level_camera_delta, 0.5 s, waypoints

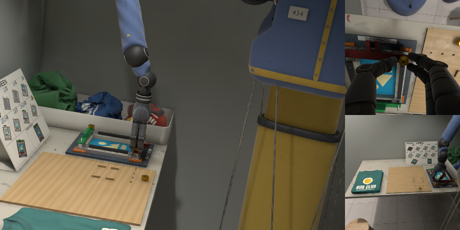R -29 730 2009, 0 100 0, -5 0 -100, 24, tips 0 -24 176, 15 22 178, -15 22 177. Camera 803, 4 28 96, 99 -15 0

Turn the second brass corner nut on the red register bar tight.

R498500499500390500501t500500500i500500500m500499500
